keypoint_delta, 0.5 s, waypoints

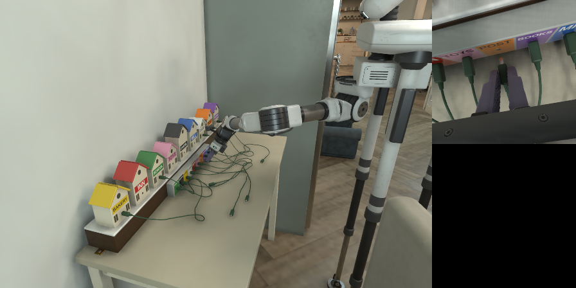R -52 604 1214, -48 86 16, 32 1 95, 12. Base. Camera 642, -1 40 92, 100 3 0

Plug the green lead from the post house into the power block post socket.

R491497504504501512497501489 B500500500
